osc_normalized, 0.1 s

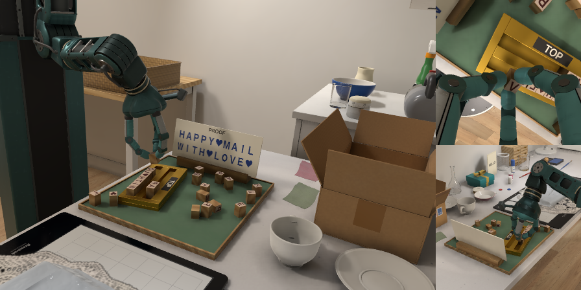R 301 79 75, 22 10 -97, 45 -89 1, 14, tips 0 -11 149, 15 8 152, -15 9 152. Base. Camera 923 -443 399, -60 72 -35, 75 65 8

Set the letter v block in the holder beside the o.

[0.009, -0.011, -0.038, 0.000, 0.000, 0.000, 1.00, 0.000, 0.000, 0.000, 0.000, 0.000, 0.000, 0.000, 0.000, 0.000, 0.000, 0.000, 0.000]
